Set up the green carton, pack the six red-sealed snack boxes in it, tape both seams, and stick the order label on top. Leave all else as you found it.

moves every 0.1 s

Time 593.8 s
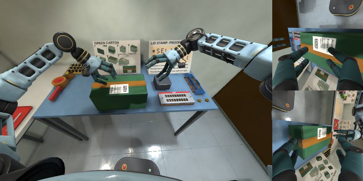C549 R525573348425564482437423491104t519440631i519560631m481560631r481440631e595534287 L463578342557582505418558494053t518536631i519466632m481466631r481534631e389558280 E506549

R506488499 L437471494t500515500i500482500m500483500r500517500
R506488498 L437470494t500508500i500491500m500491500r500509500
R506488498 L437470494t500518499i500482499m500481499r500519499
R506490499 L448475495t500514499i500486499m500485499r500515499
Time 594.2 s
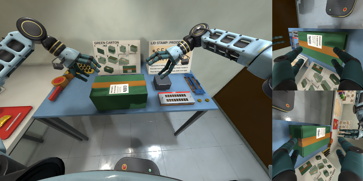C549 R526569348425564482437423490104t519440631i519560631m481560631r481440631e595533286 L442569340558582505419558494081t518549632i519452632m481452632r481548632e384554272 E506549

L467485496i500488499
Lm500494500r500506500
hold
hold
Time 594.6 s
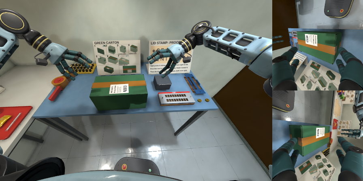C549 R527567348425564482437423490104t519440631i519560631m481560631r481440631e595533286 L434565340557582504418558494103t518560631i519440631m481440631r481560631e383553270 E506549

L501499499
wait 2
R501499498
hold
R501499497
hold
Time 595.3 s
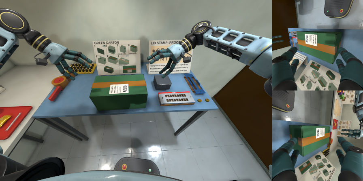C549 R527567348425564482437423490104t519440631i519560631m481560631r481440631e595533286 L434565340557582504418557494104t518560631i519440631m481440631r481560631e383553271 E506549

hold
hold
hold
hold
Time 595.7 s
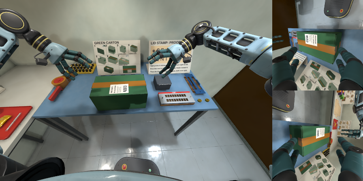C549 R527567348425564482437423490104t519440631i519560631m481560631r481440631e596533286 L434565340557582504418557494104t518560631i519440631m481440631r481560631e383553271 E506549

hold
hold
hold
hold
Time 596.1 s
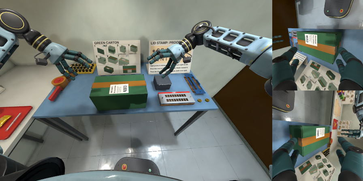C549 R527567348425564482437423490104t519440631i519560631m481560631r481440631e596533286 L434565340557582504418557494104t518560631i519440631m481440631r481560631e383553271 E506549

done
